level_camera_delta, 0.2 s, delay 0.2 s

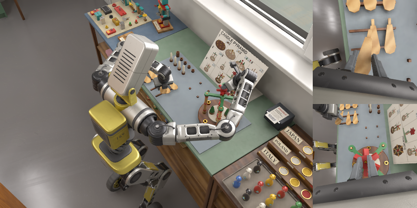R 318 1223 1085, -36 82 45, 77 0 64, 13. L -17 1421 1263, -7 95 31, 97 0 24, 36. Base. Camera 1508, -3 78 62, 100 4 0

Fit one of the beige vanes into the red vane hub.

R500502500500500500500 L536469476486532494490 B500500500
